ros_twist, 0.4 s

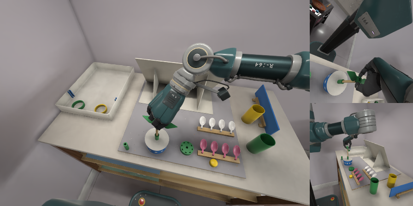R 339 43 214, 9 29 -95, -94 33 1, 10, tips 16 27 124, 16 59 126, 7 44 65, -10 43 58, -21 41 53. Base. Camera 128 13 581, 62 13 -78, 21 -98 0

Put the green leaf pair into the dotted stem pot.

twist: {linear: {x: 0.007, y: 0.015, z: -0.012}, angular: {x: -0.01, y: 0.06, z: 0.06}}
gripper: {position: 0.000}
thumb: {thumb_x: 0.000, thumb_y: 0.000, thumb_z: 0.000}
index: {index_x: 0.000, index_y: 0.000, index_z: 0.000}
middle: {middle_x: 0.000, middle_y: 0.000, middle_z: 0.000}
ring: {ring_x: 0.000, ring_y: 0.000, ring_z: 0.000}
little: {little_x: 0.000, little_y: 0.000, little_z: 0.000}
cmd_vel: {linear: {x: 0.000, y: 0.000}, angular: {z: 0.000}}
